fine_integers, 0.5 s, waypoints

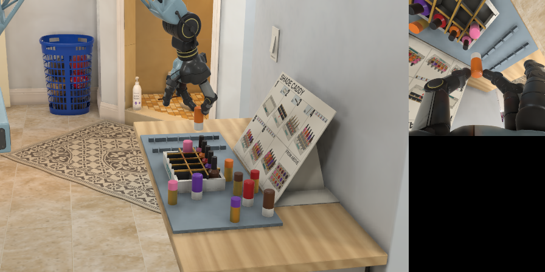R 726 10 185, 28 20 -94, -49 87 4, 23, tips 0 -24 175, 30 106 170, 0 22 177, -30 106 171. Camera 105 -1649 738, 34 88 -34, 94 -35 4
72624,977,18546,-6961,27171,1840,2276,0,-2436,17522,3034,10636,17047,0,2170,17740,-3034,10632,17063

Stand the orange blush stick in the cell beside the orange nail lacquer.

67891,-5939,16370,-8202,26915,2156,795,0,-1371,17156,3034,9919,17497,0,610,17198,-3034,9921,17506
